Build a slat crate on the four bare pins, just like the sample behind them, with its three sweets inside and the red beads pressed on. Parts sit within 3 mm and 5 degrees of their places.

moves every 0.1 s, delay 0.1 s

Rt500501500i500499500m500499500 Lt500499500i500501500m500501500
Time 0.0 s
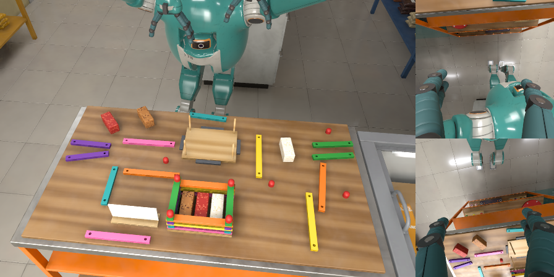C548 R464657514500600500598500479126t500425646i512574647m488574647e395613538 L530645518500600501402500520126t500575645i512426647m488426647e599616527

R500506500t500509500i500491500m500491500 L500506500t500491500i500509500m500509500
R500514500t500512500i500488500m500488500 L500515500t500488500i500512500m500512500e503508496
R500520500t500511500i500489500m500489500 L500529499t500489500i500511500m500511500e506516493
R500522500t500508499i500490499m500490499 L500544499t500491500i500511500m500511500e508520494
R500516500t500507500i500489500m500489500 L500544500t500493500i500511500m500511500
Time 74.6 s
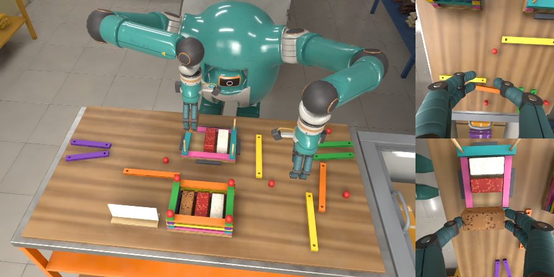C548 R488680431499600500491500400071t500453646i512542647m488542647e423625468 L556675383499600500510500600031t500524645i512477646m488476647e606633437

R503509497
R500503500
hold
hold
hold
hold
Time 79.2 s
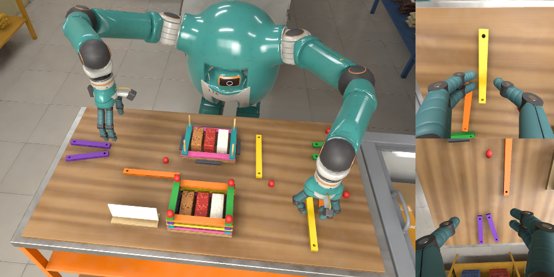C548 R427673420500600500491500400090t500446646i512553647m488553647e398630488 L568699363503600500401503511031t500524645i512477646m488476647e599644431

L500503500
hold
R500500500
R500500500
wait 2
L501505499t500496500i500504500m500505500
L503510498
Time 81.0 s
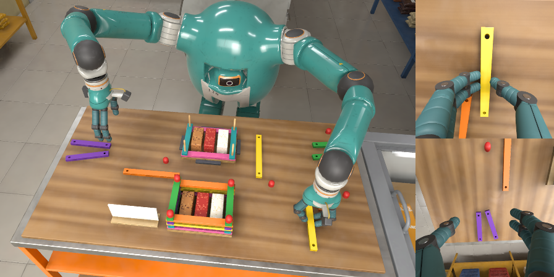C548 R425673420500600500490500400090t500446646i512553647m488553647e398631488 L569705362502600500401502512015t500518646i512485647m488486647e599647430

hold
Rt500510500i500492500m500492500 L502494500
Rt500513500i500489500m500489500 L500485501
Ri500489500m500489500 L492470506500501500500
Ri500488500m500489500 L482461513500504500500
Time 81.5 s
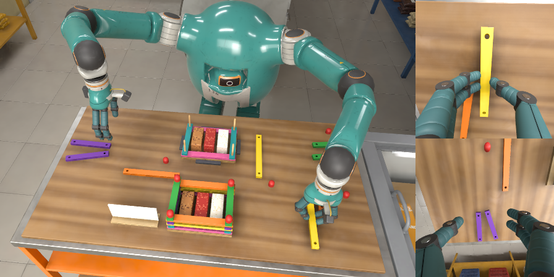C548 R425673420500600500490500400070t500457646i512544647m488544647e398631488 L568699363502600500401502512014t500517646i512485647m488486647e599644431

Rt500503500i500488500m500488500 L471461521500512500500
Rt500503500i500488500m500488500 L463467527500521499500e497479506
Rt500508500i500488500m500488500 L459475530500529499500
Rt500511500i500493500m500493500 L456481531500533500500
Rt500512500i500494500m500494500 L456487531500534500500
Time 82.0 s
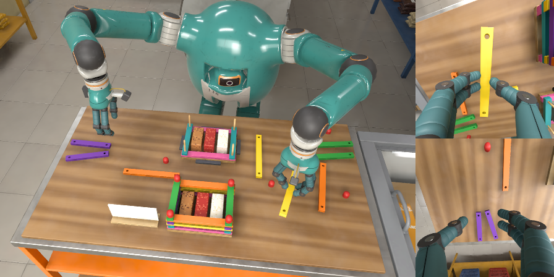C548 R425673420500600500490500400046t500465646i512528647m488528647e398630488 L548683377502600498414503551014t500517646i512485647m488486647e597634433

Rt500502500i500498500m500498500 L456489532500535500500
Rt500503499i500494499m500494499 L455491532501535500500
Rt500504500i500498500m500497500 L455492532501534500500
Rt500504499i500498499m500498499 L455494531501534500500e478494498
Rt500507499i500497499m500496499 L455495532500534500500e476495498
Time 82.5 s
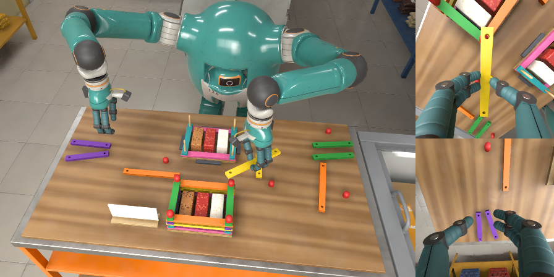C548 R425673420500600500490500400033t500473645i512523646m488523647e398631488 L524678394501600498463503593014t500517646i512485647m488486647e588631432

Rt500501500i500499500m500499500 L456497532500532500500e474496498
Rt500503500i500497500m500498500 L457499531501529500500e472498498
Rt500500501i500502501m500502501 L458503528501521501500e472499499
L463508525500512501500
L476511517500505500500
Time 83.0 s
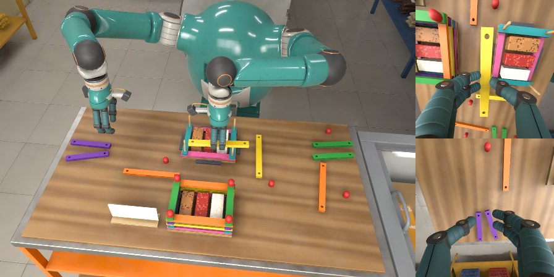C548 R425674420500600500490500400030t500476646i512522647m488522647e398631488 L501679410500600498508502600014t500517646i512485647m488486647e573630431

Ri500501500m500501500 L487511509
L495509503
L499503501
hold
hold
hold
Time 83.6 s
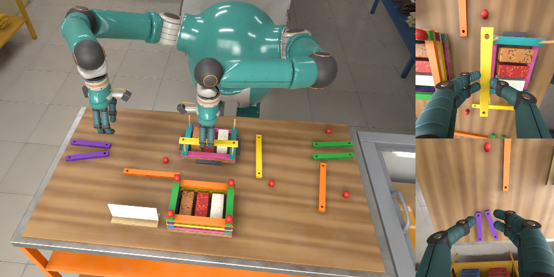C548 R425673420500600500490500400031t500475646i512523647m488523647e398631488 L497682412500600498509502600014t500517646i512485647m488486647e570632430

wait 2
L500501502501501500500
L500502505
L500504509503501500500
L500506511504501500500
L500507507
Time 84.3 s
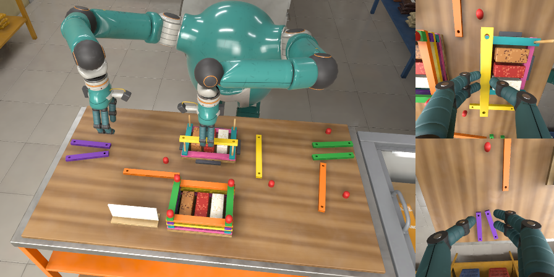C548 R425673420500600500490500400031t500475646i512523647m488523647e398631488 L497684416500600502511498599014t500517646i512485647m488486647e571633430

L500507502501501500500
L500506500
L500506500
hold
hold
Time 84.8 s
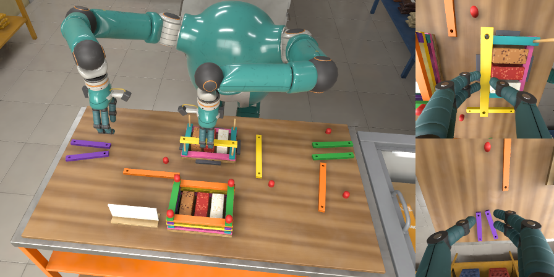C548 R425673420500600500490500400031t500475646i512523647m488523647e398631488 L497687416500600502512498599014t500517646i512485647m488486647e571634429

hold
L500505500
L500510500
L500514500
L499515500
L499512500
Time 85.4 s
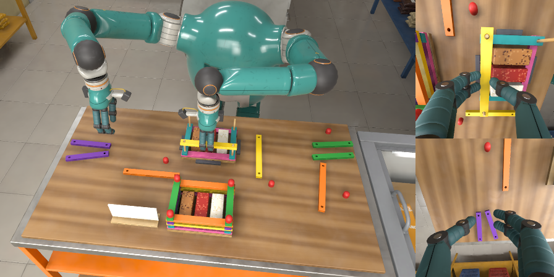C548 R425673420500600500490500400031t500475646i512523647m488523647e398631488 L497691417500600502512498599014t500517646i512485647m488486647e571637428

L500507500
L500503500
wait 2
L500500500t500495498
L500501500t500498500i500501500m500501500
Lt500501500i500499500m500499500
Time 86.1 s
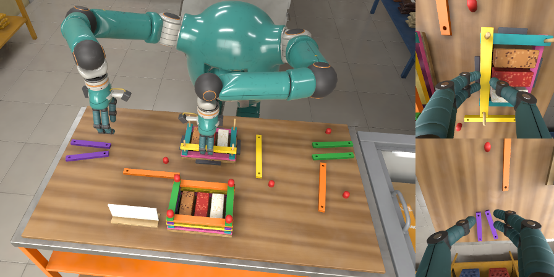C548 R425673420500600500490500400031t500475646i512523647m488523647e398631488 L497694417500600502512498599014t500517646i512485647m488486647e571638428

Lt500502500i500498500m500498500
Lt500503500i500496500m500496500
Lt500504500i500495500m500495500
Lt500506500i500493500m500492500
hold
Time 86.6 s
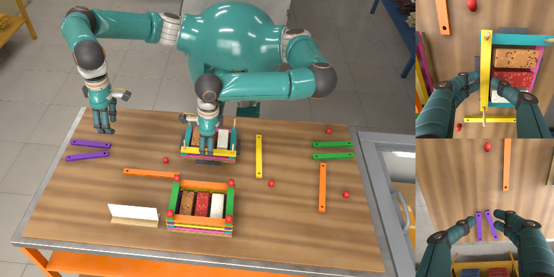C548 R425673420500600500490500400031t500475646i512523647m488523647e398631488 L497694417500600503512498599023t500521646i512481647m488481647e571638428

Lt500503499
hold
L500499500
L500492500
L503483501500499500500
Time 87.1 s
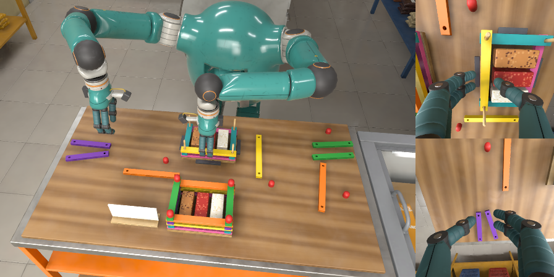C548 R425673420500600500490500400031t500475646i512523647m488523647e398631488 L497693417500600502512498599031t500525645i512477647m488476647e571638428

L512472501500493500500
L522467502500485500500
L528476502499476500500e525482507
L529490502499469500500e529487507
L528500502499466500500e528493506
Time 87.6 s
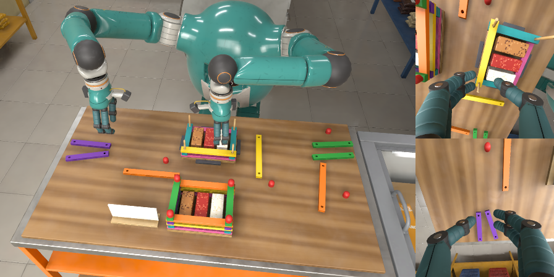C548 R425673420500600500490500400031t500475646i512523647m488523647e398631488 L508681417499600501478499597031t500525645i512477647m488476647e582630431

L528505502499465499500e527496506
L527506502499464499500e526496507
L527507502500464500500e525498507
L527509502500465500500e523499507
L526511502500465499500e524499508
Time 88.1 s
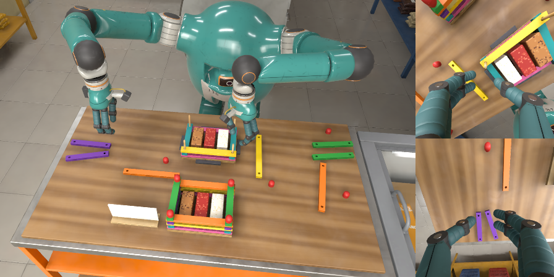C548 R425673420500600500490500400031t500475646i512523647m488523647e398631488 L523684419500600499423500563031t500525645i512477647m488476647e597628435

L525513501500465499500e521499508
L524516501500466499500
L523524501500472499500
L522531501500479499500
L514529501500488500500
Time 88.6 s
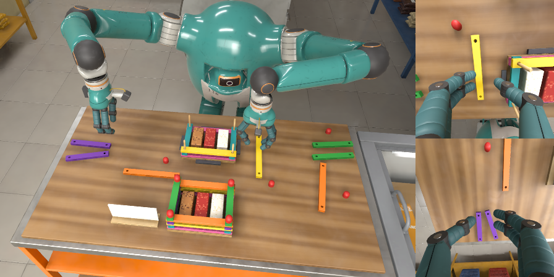C548 R425673420500600500490500400031t500475646i512523647m488523647e398631488 L536695419502600500401502513031t500525645i512477647m488476647e608631439

L506522501
L501511500
hold
hold
L500500500
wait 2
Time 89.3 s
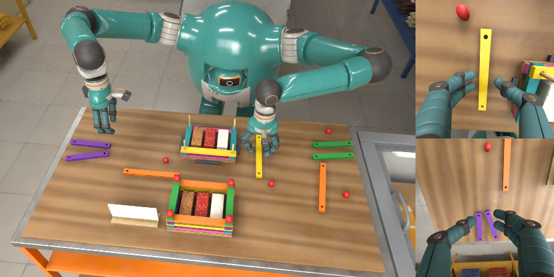C548 R425673420500600500490500400031t500475646i512523647m488523647e398631488 L538701420502600500400502509031t500525645i512477647m488476647e609633438

hold
L501505499t500496500i500506499m500506499
L502509499
L502510499t500496501i500506500m500506500
L501508500t500496500i500505500m500505500
L500505500t500495500i500505500m500505500
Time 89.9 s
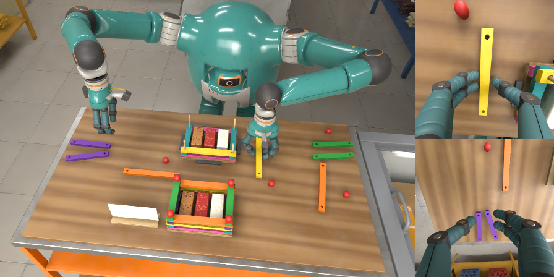C548 R425673420500600500490500400031t500475646i512523647m488523647e398631488 L538705419502600500400502509021t500521646i512483647m488482647e609635438

L500502500t500494500i500505500m500505500
Li500505500m500505500
Lt500499500i500502500m500505500
L501502500500500499500t500496498i500502499m500502499
Lt500493497i500504498m500503498
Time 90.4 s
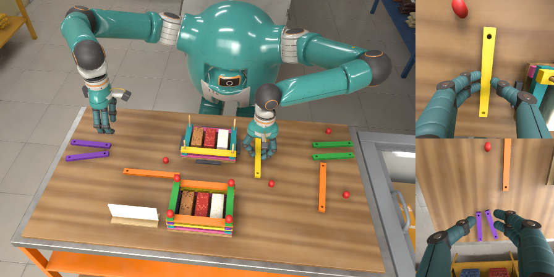C548 R425673420500600500490500400031t500475646i512523647m488523647e398631488 L538705419502600500400502509015t500519646i512486647m488487647e609635438

hold
Lm500504499
Lt500493498i500504499m500504499
hold
L502500500
